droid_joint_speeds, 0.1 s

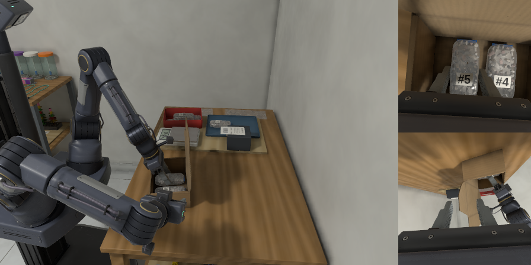R joints 15 42 3 63 38 85 74, 582 -176 171, 2 87 -49, -100 4 2, 45. L joints -49 35 -28 114 -42 30 77, 468 93 34, 40 14 -91, 32 -95 -1, 52. Torso joints 367. Base. Camera 791 -771 741, -19 85 -48, 98 22 0

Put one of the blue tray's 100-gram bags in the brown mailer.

[0.00, 0.00, 0.00, -0.01, 0.00, 0.00, 0.00, 0.59, 0.02, 0.05, 0.01, -0.03, 0.00, -0.03, 0.00, 0.39, 0.000, 0.000, 0.000, 0.00]
